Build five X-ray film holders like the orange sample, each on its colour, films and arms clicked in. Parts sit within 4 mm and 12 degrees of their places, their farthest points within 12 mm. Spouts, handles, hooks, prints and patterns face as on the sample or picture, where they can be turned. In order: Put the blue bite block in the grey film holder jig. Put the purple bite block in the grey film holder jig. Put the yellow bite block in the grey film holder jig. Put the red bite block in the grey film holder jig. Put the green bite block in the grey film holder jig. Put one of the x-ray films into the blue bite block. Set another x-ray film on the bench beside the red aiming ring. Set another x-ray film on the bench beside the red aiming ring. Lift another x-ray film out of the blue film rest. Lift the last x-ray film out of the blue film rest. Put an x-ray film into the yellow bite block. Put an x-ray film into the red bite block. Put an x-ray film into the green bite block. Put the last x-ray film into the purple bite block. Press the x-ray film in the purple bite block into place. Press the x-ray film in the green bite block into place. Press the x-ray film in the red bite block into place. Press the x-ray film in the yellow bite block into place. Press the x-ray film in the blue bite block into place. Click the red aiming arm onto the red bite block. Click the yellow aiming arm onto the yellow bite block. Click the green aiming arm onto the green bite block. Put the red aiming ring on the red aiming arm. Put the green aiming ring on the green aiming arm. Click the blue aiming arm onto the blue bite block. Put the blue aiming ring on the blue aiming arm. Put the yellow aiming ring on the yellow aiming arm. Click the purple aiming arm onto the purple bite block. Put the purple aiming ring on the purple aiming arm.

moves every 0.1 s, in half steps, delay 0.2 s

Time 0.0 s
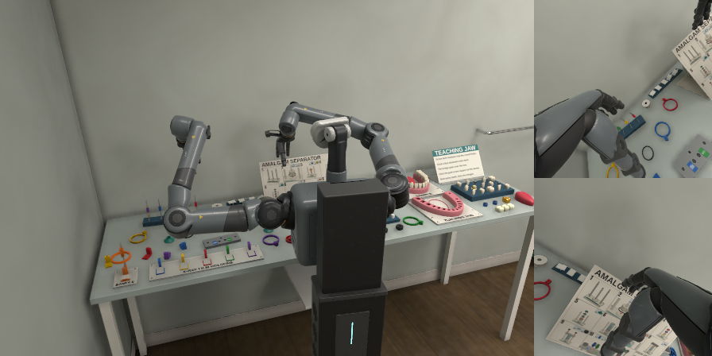C524 R509658655500600500488500599096t517487622i529606624m506607625r482607621e600624618 L421644610499600500511500401096t517513622i529394623m506393625r482393621e423657519

hold
R500496500 L500496500
R500488500e500488500 L500488500e500488500
R500476500e500474500 L502476499e500476500
R502464499e500464500 L502464499e500464500
R502454499e500460500 L501454498e501456502
R502448499e499454498 L500448500e499452502
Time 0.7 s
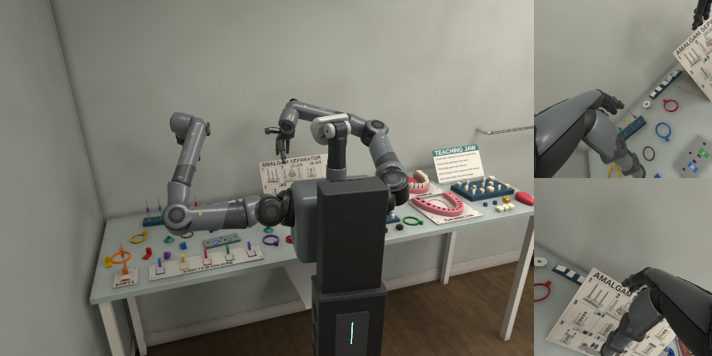C524 R509654655500600500488500599096t517487622i529606624m506607625r482607621e600621618 L421640610499600500511500401096t517513622i529394623m506393625r482393621e423655520

R500454500e499456498 L500454500e501456502
R500460500e500460500 L500460500e500460500
R499462498e500460500 L500460500e500460500
R499460498e500460500 L500458500e500460500
R500460500e500462500 L500462500e500462500
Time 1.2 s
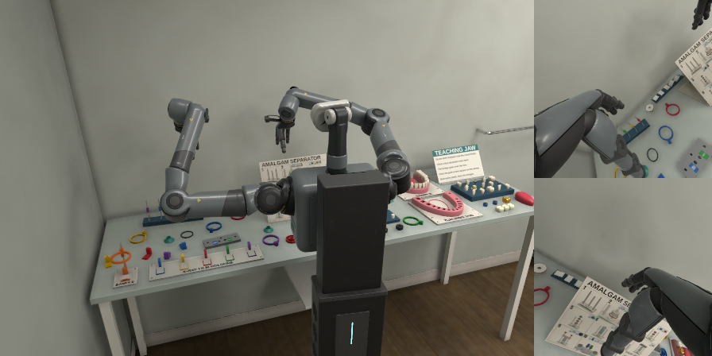C524 R509641655500600500488500599096t517487622i529606624m506607625r482607621e600610617 L421628610499600500511500401096t517513622i529394623m506393625r482393621e423643520

R500460500e500462500 L502462499e500462500
R500464500e500462500 L502462499e500462500
R500462500e500462500 L500460500e500462500
R502460499e500462500 L500462500e500462500
R502462499e500462500 L500462500e500462500
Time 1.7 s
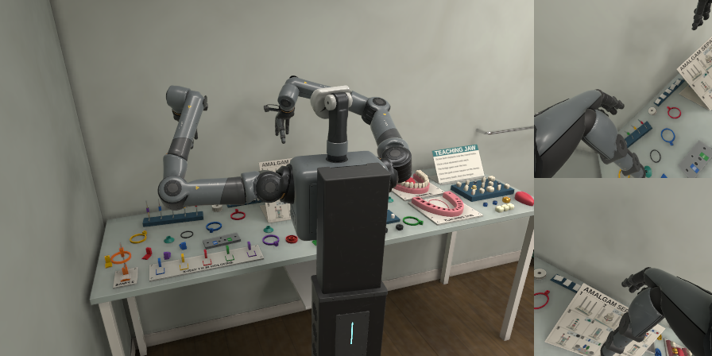C524 R509631655500600500488500599096t517487622i529606624m506607625r482607621e600599617 L421617610499600500511500401096t517513622i529394623m506393625r482393621e423632520

R500464500e500462500 L502464499e500464500
R500464500e501462502 L500464500e499464498
R500460500e501460502 L500460500e499460498
R500462500e501458502 L500462500e499460498
R500470500e502462501 L502470499e501466496
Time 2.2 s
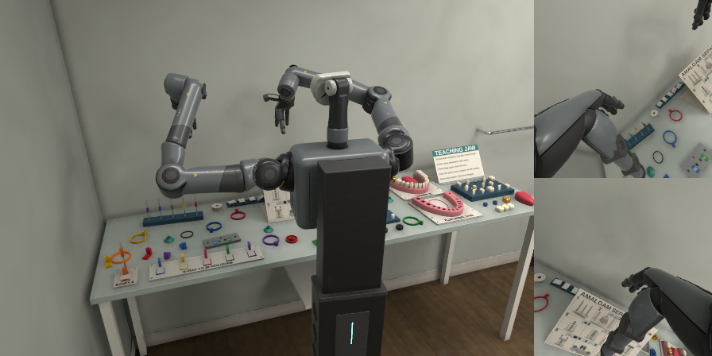C524 R509620655500600500488500599096t517487622i529606624m506607625r482607621e600588618 L421606610499600500511500401096t517513622i529394623m506393625r482393621e423621520

R502482499e502478501 L500482500e501480496
hold
L500498500
hold
hold
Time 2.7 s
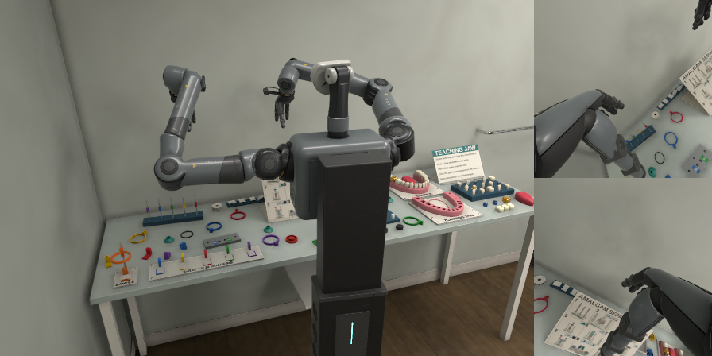C524 R509615655500600500488500599096t517487622i529606624m506607625r482607621e600581618 L421601610499600500511500401096t517513622i529394623m506393625r482393621e423614519

hold
hold
R499500496499500502500
R494504493493500506500
R491508488489500511500
R488510480482500517500e512512505
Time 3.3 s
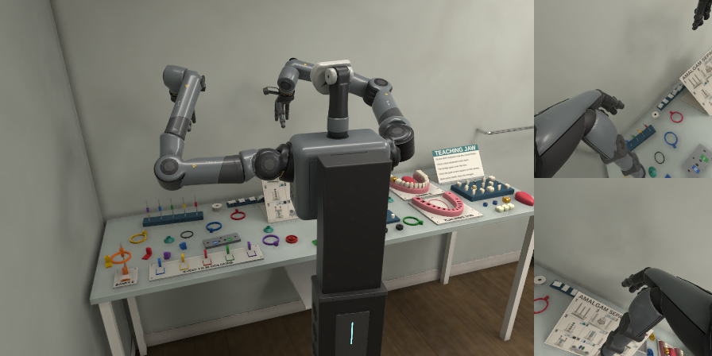C524 R509615654499600500488500599096t517487622i529606624m506607625r482607621e601581618 L421601610499600500511500401096t517513622i529394623m506393625r482393621e423614519

R484510473475502523500e516516506
R480508466471502529500e517522508
R479502462464504535500e522532511
R478496458457506539500e524534510
R478486456451508542500e529538509
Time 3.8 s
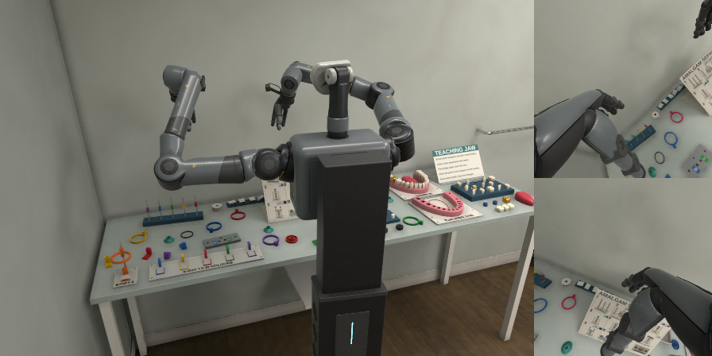C524 R504617648481596481487516598096t517487622i529606623m506607625r482607621e604585620 L421601610499600500511500401096t517513622i529394623m506393625r482393621e423614519

R480472458444512546500e529542509
R483458461437516550500e533548508
R489444468431518552500e536552505
R497430474425520552500e538554502
R502420479421520551500e541558499
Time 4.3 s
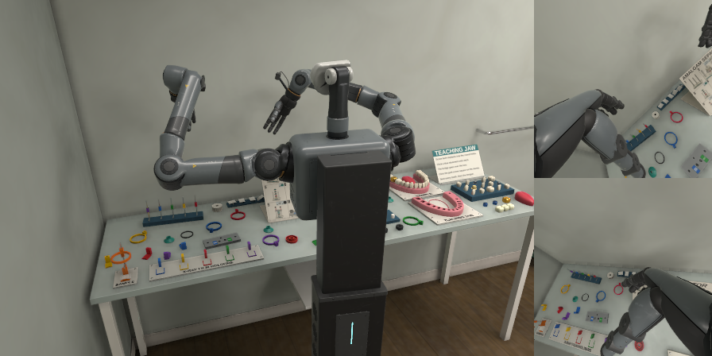C524 R497610635443562446481554582096t517487622i529606623m506607625r482607621e612596622 L421601610499600500511500401096t517513622i529394623m506393625r482393621e423614520

R505418482416518550500e534560497
R505420482409514548500e530556496
R504426484404512543500e525554493
R504436491400510536500e519552493
R505450503394508531500e516552491
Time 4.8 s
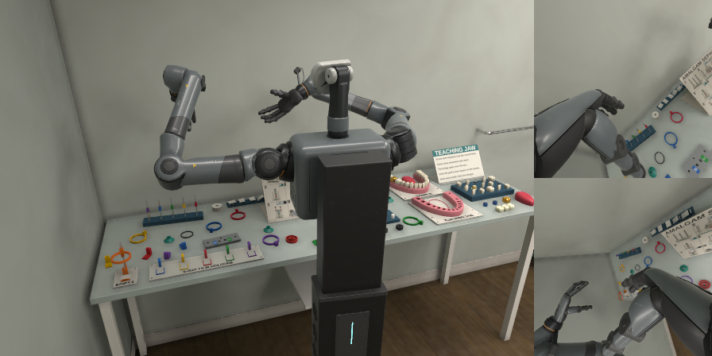C524 R496587629422482441458585531096t517487622i529606623m506607625r482607621e622611621 L421601610499600500511500401096t517513622i529394623m506393625r482393621e423614519

R507472519390508522500e516552489
R508494535384508515500e513554488
R506522544380506508500e514558484
R503554549378506500500e516554481
R506580554374506493500e521552478
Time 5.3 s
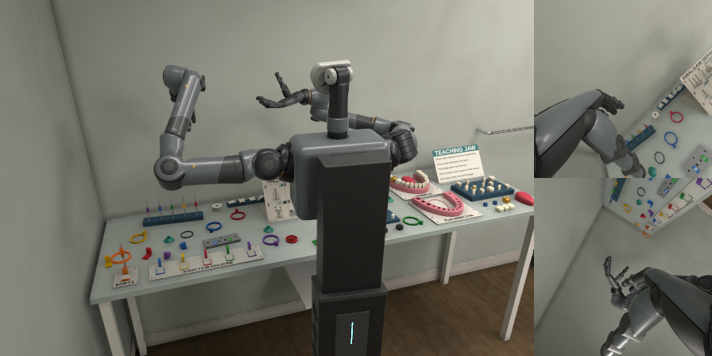C524 R498574634430429499437563455096t517487622i529606623m506607625r482607621e627624619 L421601610499600500511500401096t517513622i529394623m506393625r482393621e423614520

R521598563372512487500e529552471
R550602576376522486500e539546467
R584592587385532488500e547542460
R609586586395536489500e551534457
R624580574404540491500e550528455
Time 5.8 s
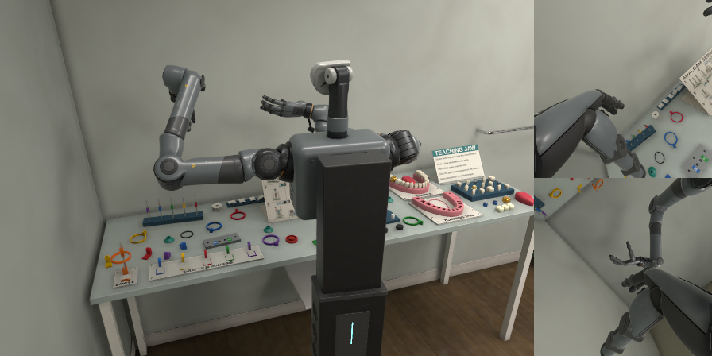C524 R504597654432479571430488429096t517487622i529606623m506607625r482607621e633638612 L421601610499600500511500401096t517513622i529394623m506393625r482393621e423614519

R629578554411542493500e548524454
R627578532417540494500e545520452
R621576511423538492500e541514454
R614570492427536491500e538510456
R608562479433536491500e535506459
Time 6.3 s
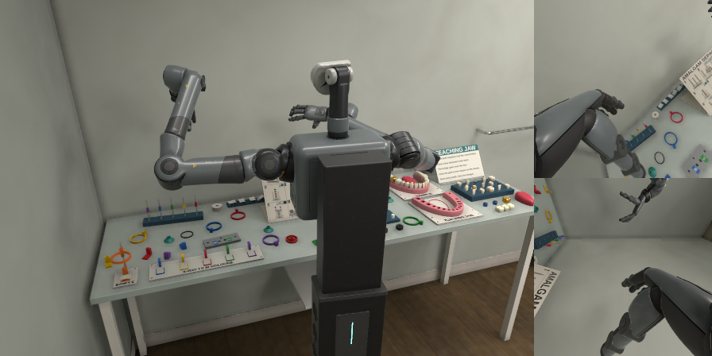C524 R537622671461554575413453488096t517487622i529606623m506607625r482607621e647645599 L421601610499600500511500401096t517513622i529394623m506393625r482393621e423614520

R600556471440534492500e533502462
R589548463445530490500e530500465
R583540461454528490500e526498466
R572532460459526488500e523496471
R564526460464522489500e518494476
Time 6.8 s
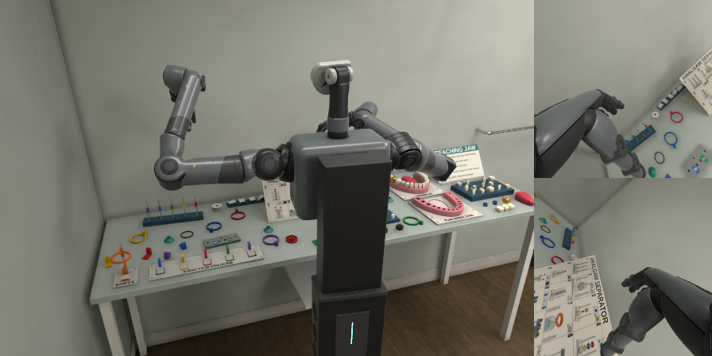C524 R566641663484592537415468541096t517487622i529606623m506607625r482607621e657647587 L421601610499600500511500401096t517513622i529394623m506393625r482393621e423614519

R555520464468520490500e517496479
R543516469475516490500e514494484
R534512474481512493500e511494487
R526508481486510494500e508496490
R516504489491508496500
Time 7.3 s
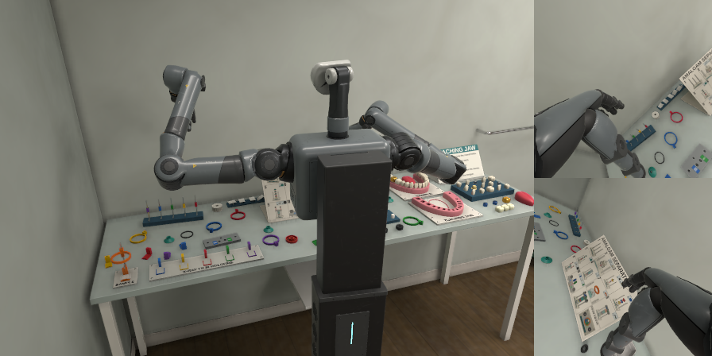C524 R583649651497600507424493564096t517487622i529606623m506607625r482607621e662646580 L421601610499600500511500401096t517513622i529394623m506393625r482393621e423614519

R507502494
hold
hold
hold
hold
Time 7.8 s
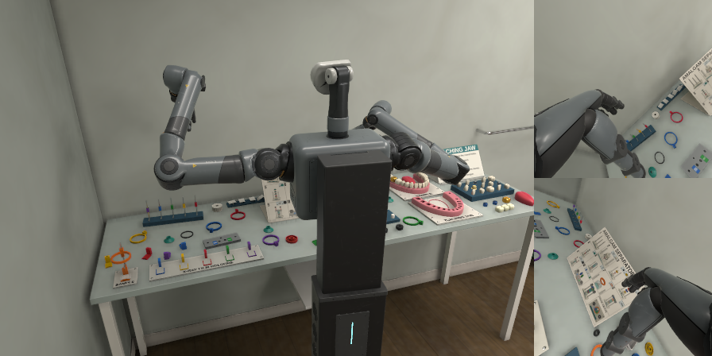C524 R587650647500600500427500569096t517487622i529606623m506607625r482607621e663646578 L421601610499600500511500401096t517513622i529394623m506393625r482393621e423614519

Lm500512501r501507501
Lm500543489r503532498
Li500501500m500559465r505561475
Lm500546455r504557450
Lm500522465r502534453
hold
Lm500502493r500501492
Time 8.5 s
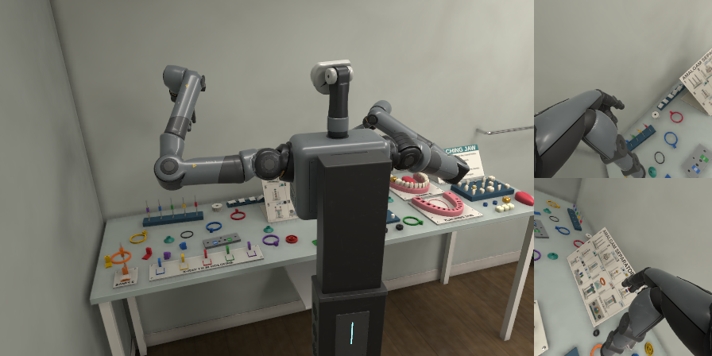C524 R587650647500600500427500569096t517487622i529606623m506607625r482607621e663646578 L421601610499600500511500401073t517513622i529395624m506451595r487452598e423614519

Lm500500495r500500495
L498514499500504500500t500495501i499510501r500499495
L493540496499510498500t500490502i499515502
L488568493498516494500t500490501i499516501
L481590491498520492500t500488500i499513500
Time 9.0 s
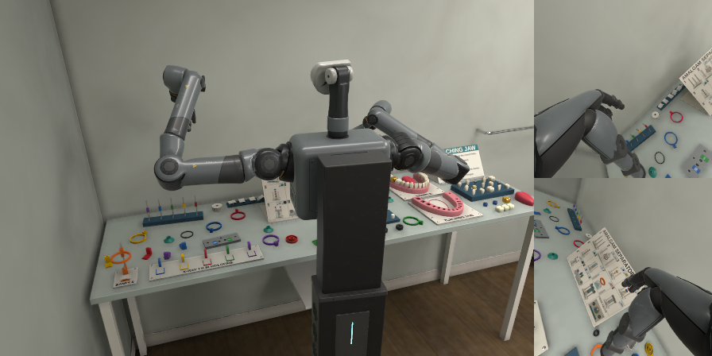C524 R587650647500600500427500569096t517487622i529606623m506607625r482607621e663646578 L421602610499600500510500401069t517512622i529397624m506456575r487460568e423615519

L478606489498524492500t500488500i499511500
L478616487497528490500t500487500i499512500e517556471
L478618487497528490500t500486500i499512500
L478618489497528490500t500488500i499511500
L478618489498528492500t500490500i500505500
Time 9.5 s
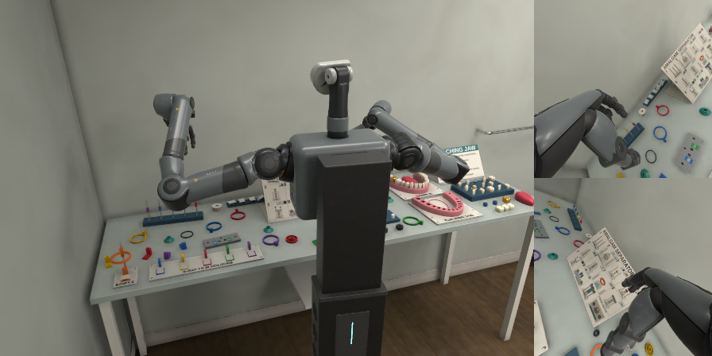C524 R587650647500600500427500569096t517487622i529606623m506607625r482607621e663646578 L416627607505600498490498401040t517494623i527419625m506456575r487460566e426630513

L478618489498528492500t500492500i500504500
L478620489496530493500t500501500i500504499e508522500
L477618492496530493500t501489498i499517496m500500498r500500499
L476618490496528493500t500498500i500501500m500501500r500500501
L479618491494528493500t500492499i500504499r500499500
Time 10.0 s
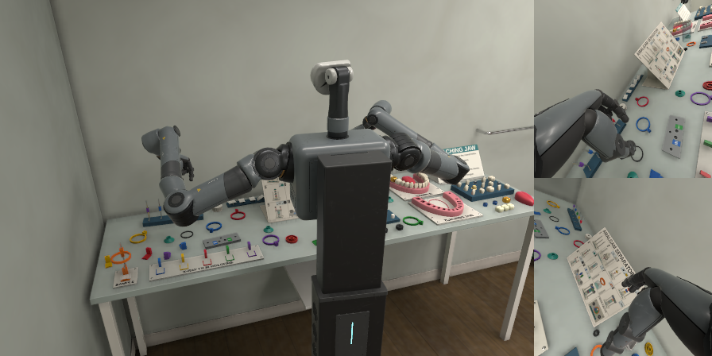C524 R587650647500600500427500569096t517487622i529606623m506607625r482607621e663646578 L410660604512599492463497407020t517480624i526431625m506456575r487460566e429640510

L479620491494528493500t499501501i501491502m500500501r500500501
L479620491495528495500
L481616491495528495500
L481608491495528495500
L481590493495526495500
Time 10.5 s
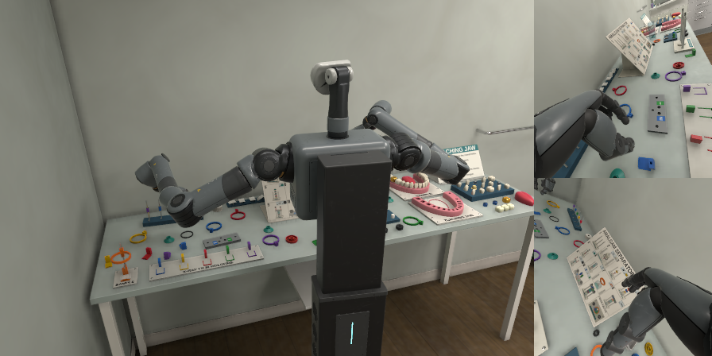C524 R587650647500600500427500569096t517487622i529606623m506607625r482607621e663646578 L404693601516597482440495420014t517475623i525433625m506456575r487460567e430646520

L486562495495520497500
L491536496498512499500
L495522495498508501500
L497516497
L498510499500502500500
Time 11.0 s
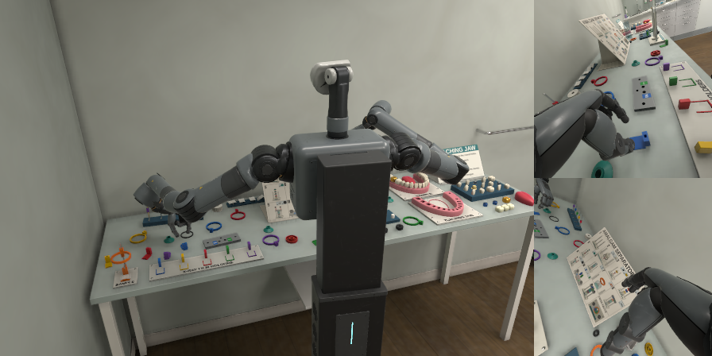C524 R587650648500600500427500569096t517487622i529606623m506607625r482607621e663646578 L399714598516595474425495434016t517476624i526431625m506456575r487460567e430651535

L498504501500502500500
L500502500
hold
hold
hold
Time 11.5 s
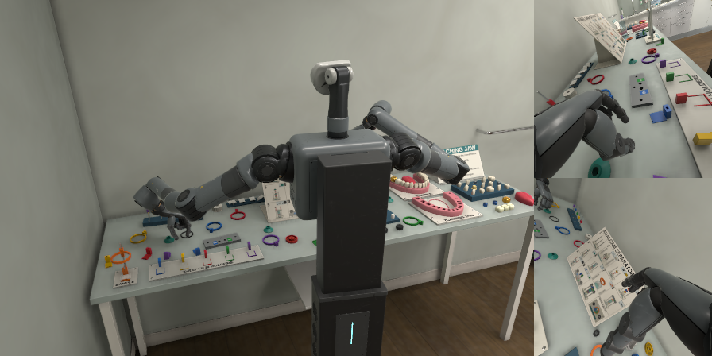C524 R587650648500600500427500569096t517487622i529606623m506607625r482607621e663646578 L398717598515595473423494437016t517476624i526431625m506456575r487460567e431651538

hold
L519498485
L541494466498498501500
R501498498 L554492454
L557490451500498500500
L549492460500498500500e510492429
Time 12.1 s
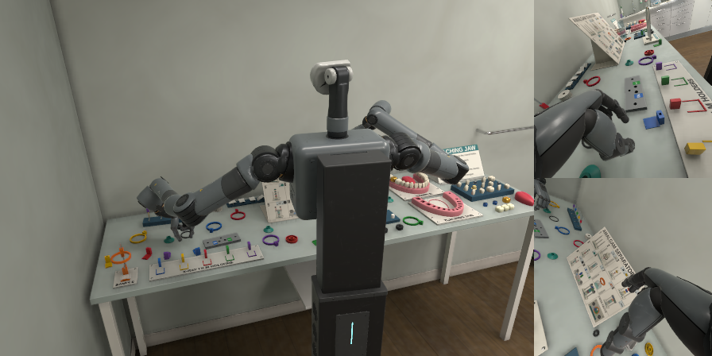C524 R587650648500600500427500569096t517487622i529606623m506607625r482607621e663646578 L404716593514595473423493436016t517476624i526431625m506456575r487460567e431652530

L534496472
L522498484
L516500489
L509500494
L505500495
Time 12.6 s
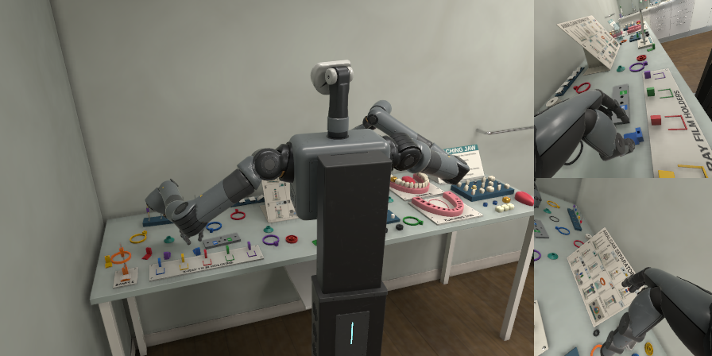C524 R587650648500600500427500569096t517487622i529606623m506607625r482607621e663646578 L415715585514595473424493436016t517476624i526431625m506456575r487460567e434651513

hold
L502500499498500501500
hold
hold
hold
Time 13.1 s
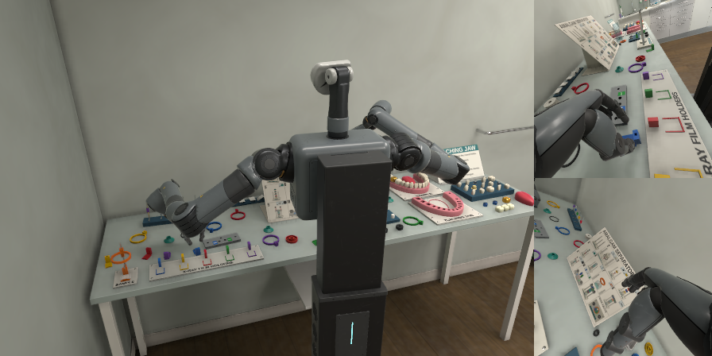C524 R587650647500600500427500569096t517487622i529606623m506607625r482607621e663646578 L416715584514595472424493436016t517476624i526431625m506456575r487460567e434651512

L501512498
L505526495
L506534492
L506534492502500501500
L504526493
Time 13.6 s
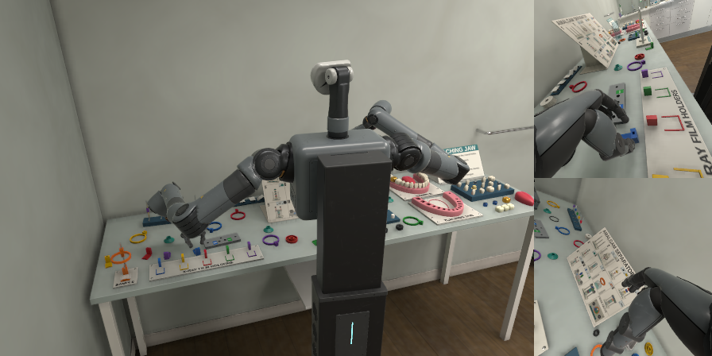C524 R587650647500600500427500569096t517487622i529606623m506607625r482607621e663646578 L416719583514595472424493436016t517476624i526431625m506456575r487460567e435651512

L505518495
hold
L500502500
hold
hold
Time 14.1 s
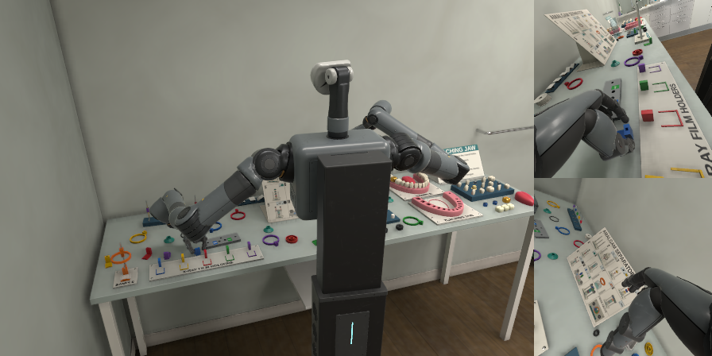C524 R587650647500600500427500569096t517487622i529606623m506607625r482607621e663646578 L417724582514595473424493436016t517476624i526431625m506456575r487460567e436654511

hold
Lt500494500i499505500
hold
Lt500494500i499505500
Lt500495500i499505500
Lt500495500i499505500
Lt500495500i499506500
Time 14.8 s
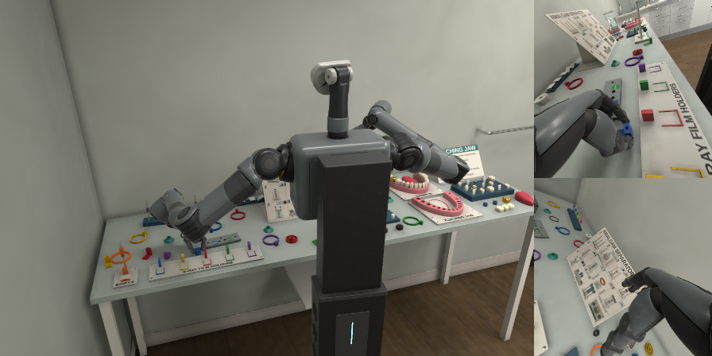C524 R587650647500600500427500569096t517487622i529606623m506607625r482607621e663646578 L417724582514595473424493436008t517470624i525436625m506456575r487460567e436654511

Lt501498499i500503499
Lt501494498i499507497m500500498r500500498
Lt501490497i499510496m500500497r500500497
Lt501489497
Lt502489497i499510497m500500497r500500497
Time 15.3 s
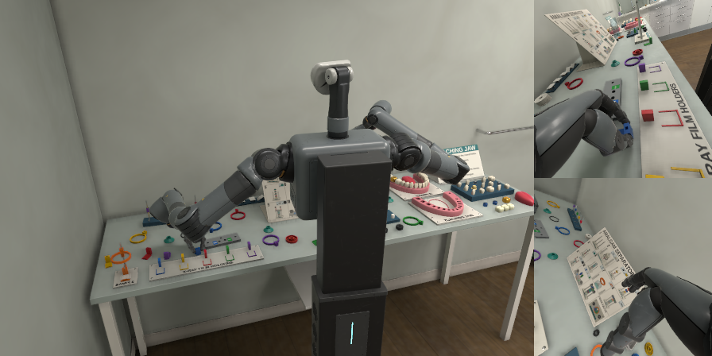C524 R587650647500600500427500569096t517487622i529606623m506607625r482607621e663646578 L417724582514595473424493436005t516469624i525439625m506456574r487460566e436654511

Lm500500497r500500497
Lm500500497r500500497
Lm500500497r500500497
hold
L500494500m500500497r500500497
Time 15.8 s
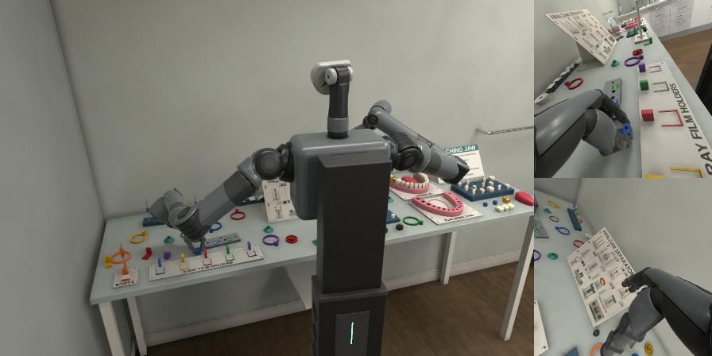C524 R587650647500600500427500569096t517487622i529606623m506607625r482607621e663646578 L417724582514595473424493436004t515468623i525439625m506456569r487460561e436654511

L499482498
L499468498t503490497m500500497r500499498
L502456499
L502446499
L499440498i499511496m500499498r500499499
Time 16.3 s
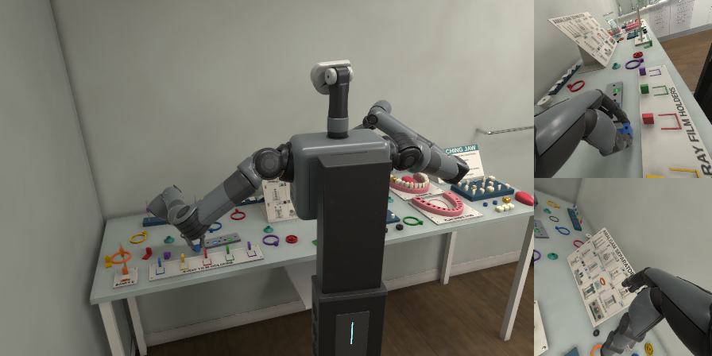C524 R587650647500600500427500569096t517487622i529606623m506607625r482607621e663646578 L417719582514595473424493436004t516468623i525439625m506456565r487459558e436652510

L499444498
L500456500
L500468500
L500478500
L500486500
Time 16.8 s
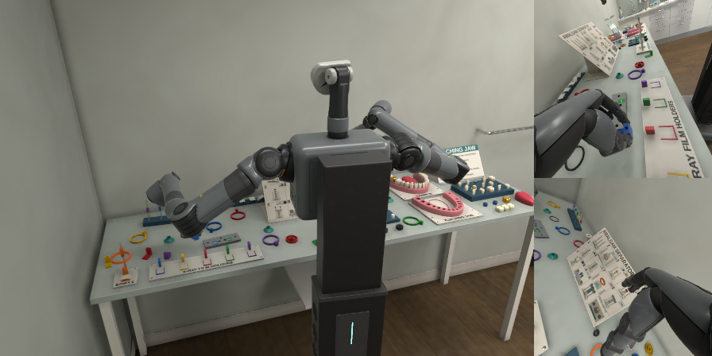C524 R587650647500600500427500569096t517487622i529606623m506607625r482607621e663646578 L417705582514595473424493436004t516468623i525439625m506455563r487458557e434648507

L500492500
L500496500
hold
hold
hold
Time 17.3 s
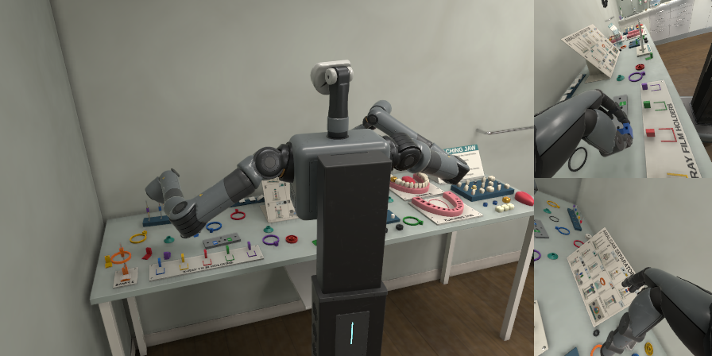C524 R587650647500600500427500569096t517487622i529606623m506607625r482607621e663646578 L418702582514595473424493436004t516468623i525439625m506455563r487458557e434646506

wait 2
B496500505
B485500518
B470499537
R499494488 L499498488 B458498554
R498492484 B451497562
R497494488 L499498488t504489497r500499499 B450497560
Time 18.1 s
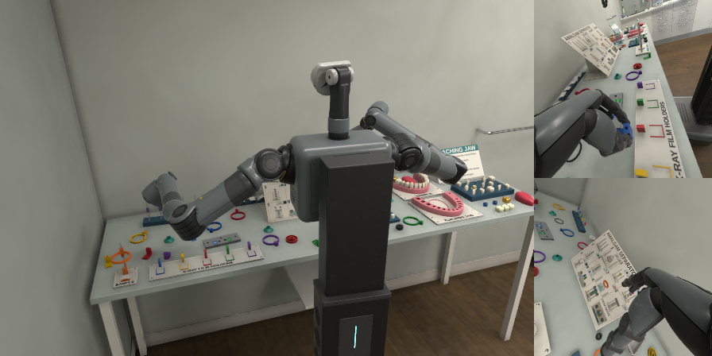C524 R582651645500600499424500565096t517487622i529606623m506607625r482607621e661646577 L416703571515595473427492432004t516468623i525439625m506455563r487458557e436646494

B456498551
R505504509 B467499537
L504500514498500501500 B483499519
R501506512
R499506511 L497502511
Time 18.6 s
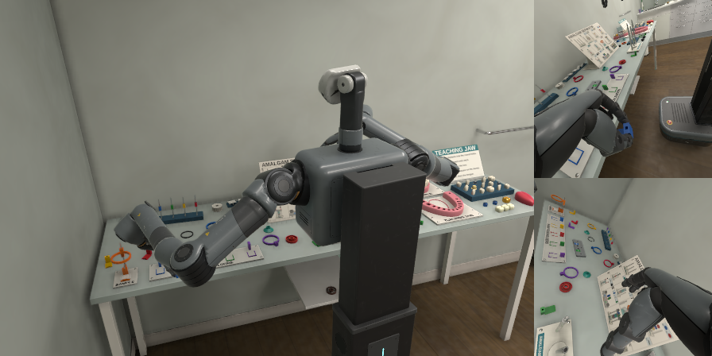C524 R561649621500600501412499548096t517487622i529606623m506607625r482607621e652646576 L414702515520595478443494418004t517468623i525439625m506455563r486457556e449647447

hold
hold
hold
hold
hold
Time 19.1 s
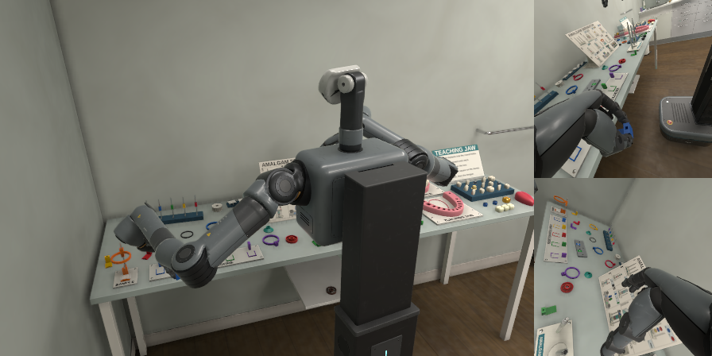C524 R561650623500600500412500548096t517487622i529606623m506607625r482607621e652646575 L414703515521595477443493418004t517468623i525439625m506455563r486457556e450646446

hold
L494502508500486500500
L489502513502470499500
L484502519502456499500
L481502522502448499500
